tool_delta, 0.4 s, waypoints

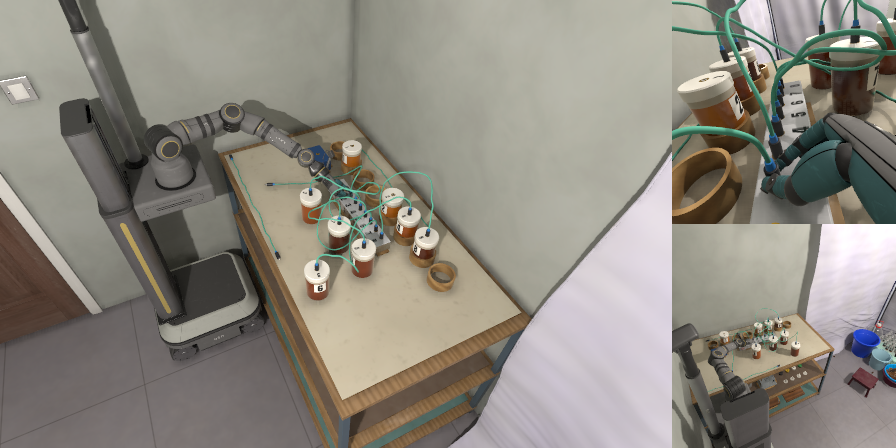R 59 1119 1213, 80 58 15, 11 10 -99, 2, tips 14 28 105, 14 48 105, 5 38 53. Base. Camera 1187, 0 73 68, 100 0 0

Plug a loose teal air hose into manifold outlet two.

R493500506500499500498t504534483i507469481m500500501 B500500500
